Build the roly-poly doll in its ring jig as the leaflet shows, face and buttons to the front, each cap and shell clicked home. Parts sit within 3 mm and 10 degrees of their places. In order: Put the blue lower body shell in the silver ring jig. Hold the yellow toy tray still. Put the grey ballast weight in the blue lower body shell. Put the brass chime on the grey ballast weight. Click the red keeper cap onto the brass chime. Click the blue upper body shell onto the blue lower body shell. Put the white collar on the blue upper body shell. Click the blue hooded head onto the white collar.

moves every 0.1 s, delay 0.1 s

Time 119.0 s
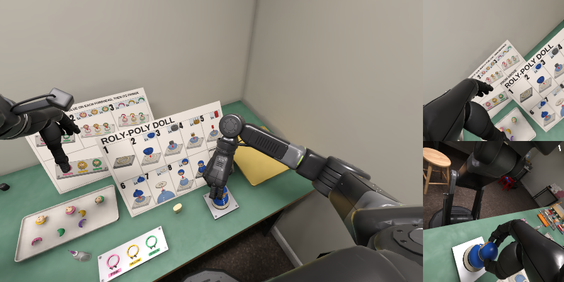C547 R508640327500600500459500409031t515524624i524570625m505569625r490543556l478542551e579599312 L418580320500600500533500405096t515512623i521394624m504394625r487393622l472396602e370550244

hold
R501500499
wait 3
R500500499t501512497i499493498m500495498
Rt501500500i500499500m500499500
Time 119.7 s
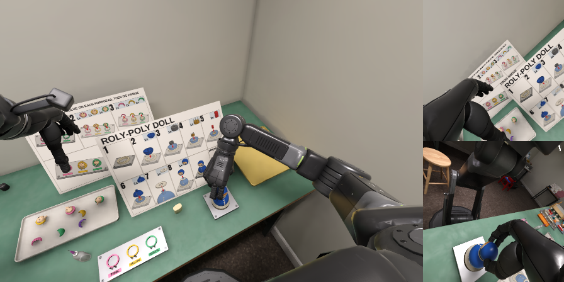C547 R508640327500600500459500409031t515524624i524570625m505569625r490543556l478542551e580600312 L418580320500600500533500405096t515512623i521394624m504394625r487393622l472396602e370550244

Rt500499500i500501500m500501500
R501497500t500499500i500502500m500502500
R501489500t500499500i500503500m500503500
R501479500t500498500i500503500m500503500
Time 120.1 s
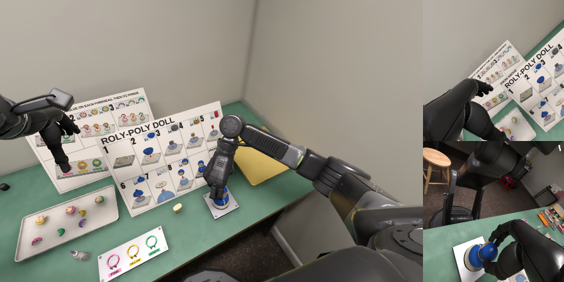C547 R508639328500600500459500409036t515521624i524573625m505571625r490543556l478542551e579599312 L418580320500600500533500405096t515512623i521394624m504394625r487393622l472396602e370550244

R504470500500501500500t500493500i500507500m500507500r500499502l500499503e505488507
R508467501500504500500i500505500m501507500r500498506e514480509
R517470503500513500500r500499505l501498506e527479502
R525475505500523500500i500501500l500499503
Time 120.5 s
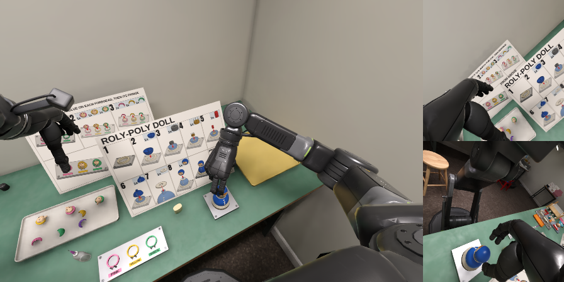C547 R511627328500600501452501412049t515515624i524579625m506579625r490541561l478540555e585593315 L418580320500600500533500405096t515512623i521394624m504394625r487393622l472396602e370550244

R534481507499529500500r500500502l500500503
R540485508499531500500r500500502l500500502
R542488509500530500500e547483470
R542488510500530500500r500500502e545479468
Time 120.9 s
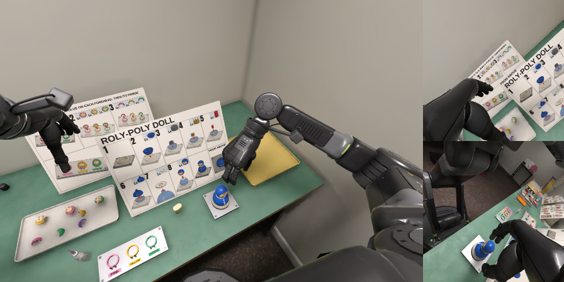C547 R525621332500600500421500438050t515514624i524579625m506579625r490541563l478540558e603586306 L418580320500600500533500405096t515512623i521394624m504394625r487393622l472396602e369550244

R540488510500529500500l501500501
R538488509500528500500
R531490507500522500500r500499501
R521493504500515500500l500499501
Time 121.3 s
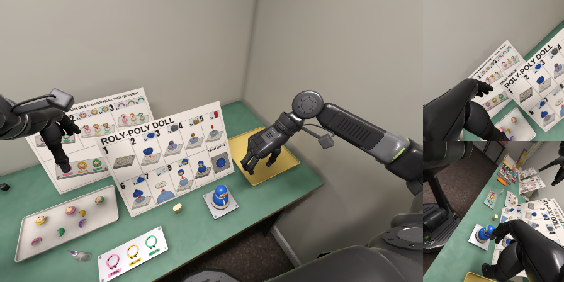C547 R540617336500600500404500471050t515514624i524579625m506579625r490541565l479540559e618575294 L418580320500600500533500405096t515512623i521394624m504394625r487393622l472396602e369550245

R510496502500508500500r500499501
hold
hold
hold
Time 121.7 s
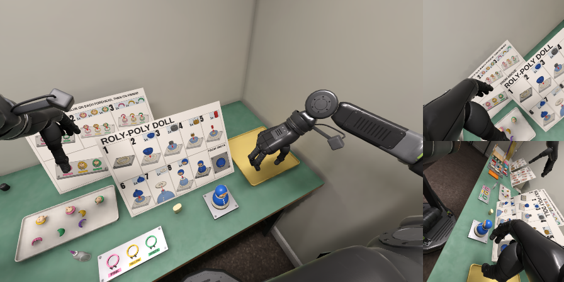C547 R543616337500600500402500478050t515514624i524579625m506579625r490540566l479539560e621572292 L418580320500600500533500405096t515512623i521394624m504394625r487393622l472396602e369550245

hold
hold
hold
hold
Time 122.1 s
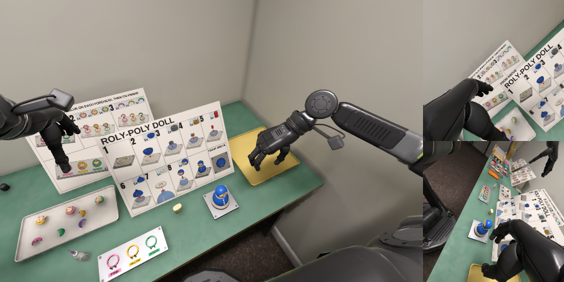C547 R543616337500600500402500478050t515514624i524579625m506579625r490540566l479539560e621572292 L418580320500600500533500405096t515512623i521394624m504394625r487393622l472396602e369550245

R500499499
hold
hold
hold
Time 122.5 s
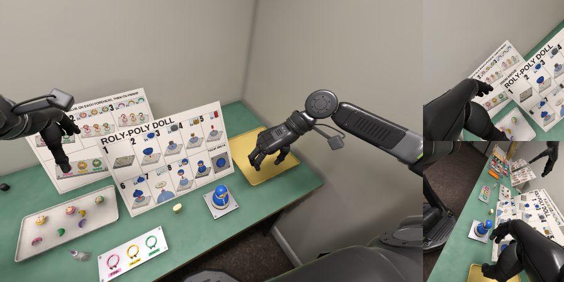C547 R543616337500600500402500478050t515514624i524579625m506579625r490540566l479539560e621572292 L418580320500600500533500405096t515512623i521394624m504394625r487393622l472396602e369550245

done
